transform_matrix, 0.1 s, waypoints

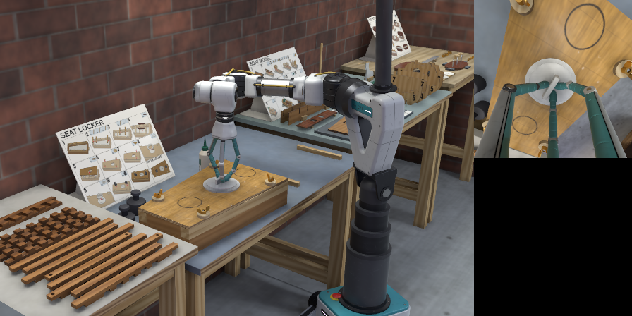R 517 -152 127, 3 2 -100, -49 87 0, 11, tips 0 -15 200, 7 6 200, -10 6 199. Base. Camera 1268 1604 971, -38 -84 -37, -91 41 1
matrix: -0.871 -0.490 0.031 0.517 -0.489 0.872 0.019 -0.152 -0.036 0.001 -0.999 0.127; gripper: 0.011; thumb: 0.000 -0.015 0.200; index: 0.007 0.006 0.200; middle: -0.010 0.006 0.199
base: 0.000 0.000 0.000

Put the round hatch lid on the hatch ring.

matrix: -0.871 -0.490 0.031 0.517 -0.490 0.872 0.019 -0.150 -0.037 0.001 -0.999 0.122; gripper: 0.000; thumb: 0.000 -0.010 0.198; index: 0.003 0.000 0.198; middle: -0.009 0.004 0.198
base: 0.000 0.000 0.001
